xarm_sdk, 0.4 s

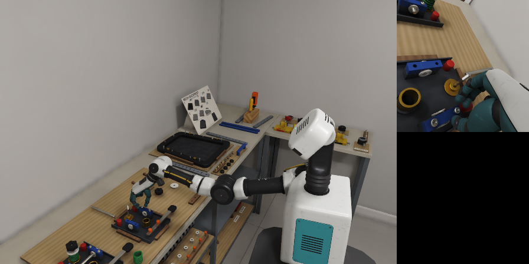R 725 -154 875, 0 0 -100, 82 57 0, 20, tips 15 30 124, 24 65 126, 6 64 126, -10 41 64, -22 40 57. Base. Camera 57 801 1773, 35 -84 -42, -92 -39 2
arm.set_servo_cartesian([724.5, -154.2, 875.4, -179.9, 0.0, 124.6])
arm.set_gripper_position(174)
arm.move_thumb(14.9, 29.6, 124.2)
arm.move_index(23.8, 64.6, 125.6)
arm.move_middle(6.2, 64.0, 125.6)
arm.move_ring(-9.7, 41.0, 63.9)
arm.move_little(-21.7, 40.5, 57.0)
base.move(0.0, 0.0, 0.0)

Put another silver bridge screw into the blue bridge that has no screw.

arm.set_servo_cartesian([721.9, -156.4, 881.0, -179.8, 0.0, 124.6])
arm.set_gripper_position(192)
arm.move_thumb(14.9, 28.7, 124.2)
arm.move_index(23.8, 65.5, 125.6)
arm.move_middle(6.1, 64.6, 125.7)
arm.move_ring(-9.6, 40.0, 65.8)
arm.move_little(-21.7, 39.4, 58.7)
base.move(0.1, -0.1, 0.0)
